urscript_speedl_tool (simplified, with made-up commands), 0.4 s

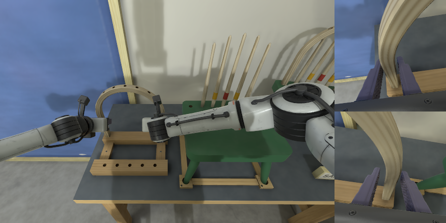R -20 487 479, 0 65 76, 100 0 0, 44. L -277 490 479, 0 66 75, 100 0 0, 30. Base. Head 0 42. Camera 604, 0 67 74, 100 0 0

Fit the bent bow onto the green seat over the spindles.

right: speedl(in_tool([0.000, 0.000, 0.000, 0.00, 0.00, 0.00]), a=5)
right: rq_move(255)
left: speedl(in_tool([0.000, -0.001, 0.000, 0.00, 0.00, 0.00]), a=5)
left: rq_move(255)
set_base([0.000, 0.000, 0.000])
set_head([0.00, 0.00])
